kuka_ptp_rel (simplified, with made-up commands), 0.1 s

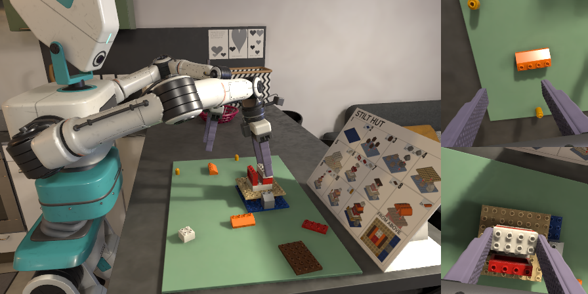R joints 110 7 -110 65 -74 76 50, 593 -30 1003, 21 1 -98, 7 -100 0, 62. L joints 111 40 -105 94 -65 95 -128, 433 201 1006, -21 0 -98, 1 -100 0, 79. Torso joints 355. Base. Camera 353 -867 1415, 11 92 -37, 99 -13 -2

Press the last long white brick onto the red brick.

R: PTP_REL {A1 -0.37, A2 -0.05, A3 -0.16, A4 -0.07, A5 -0.21, A6 -0.32, A7 0.02}
R: GRIP(52.5)
L: PTP_REL {A1 -0.01, A2 -0.02, A3 0.00, A4 -0.07, A5 0.01, A6 0.02, A7 -0.06}
